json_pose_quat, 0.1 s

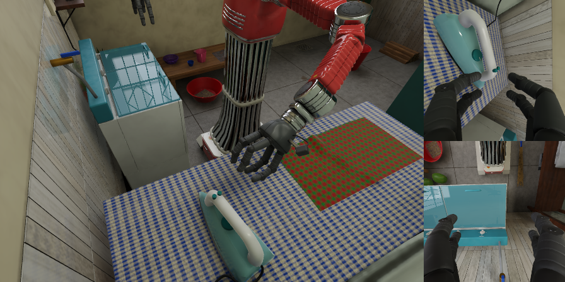R 544 0 317, 0 0 -100, 0 100 0, 126, tips 18 -74 147, 18 74 147, -18 74 147, -18 -74 147. L 506 800 194, 81 11 -58, 59 -21 78, 47, tips 18 31 147, 18 -31 147, -18 -31 147, -18 31 147. Camera 725 1074 670, -28 -61 -74, -90 43 -1
{"right": {"position": [0.544, 0.000, 0.317], "rotation": [0.000, 0.000, -1.000, 0.000], "gripper": 0.126, "thumb": [0.018, -0.074, 0.147], "index": [0.018, 0.074, 0.147], "middle": [-0.018, 0.074, 0.147], "ring": [-0.018, -0.074, 0.147]}, "left": {"position": [0.506, 0.800, 0.194], "rotation": [0.250, 0.675, 0.577, 0.385], "gripper": 0.047, "thumb": [0.018, 0.031, 0.147], "index": [0.018, -0.031, 0.147], "middle": [-0.018, -0.031, 0.147], "ring": [-0.018, 0.031, 0.147]}}

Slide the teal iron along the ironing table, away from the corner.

{"left": {"position": [0.515, 0.828, 0.182], "rotation": [0.267, 0.616, 0.616, 0.412], "thumb": [0.018, 0.032, 0.147], "index": [0.018, -0.032, 0.147], "middle": [-0.018, -0.032, 0.147], "ring": [-0.018, 0.032, 0.147]}}
